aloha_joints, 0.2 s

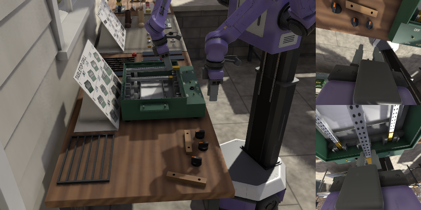R joints 120 16 38 86 -12 -76 79, 493 -103 175, -28 11 -95, -39 -92 1, 20. L joints 144 16 10 107 -16 -50 11, 491 247 196, 0 0 -100, -39 -92 0, 32. Torso joints 808. Base. Camera 1127 1092 814, -36 -76 -53, -90 44 -2
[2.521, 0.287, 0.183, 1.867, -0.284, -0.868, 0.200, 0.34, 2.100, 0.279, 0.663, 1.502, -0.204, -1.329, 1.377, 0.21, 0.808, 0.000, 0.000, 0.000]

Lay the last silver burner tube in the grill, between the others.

[2.522, 0.286, 0.183, 1.869, -0.283, -0.868, 0.201, 0.34, 2.002, 0.212, 0.662, 1.403, -0.219, -1.282, 1.356, 0.00, 0.808, 0.000, 0.000, 0.000]
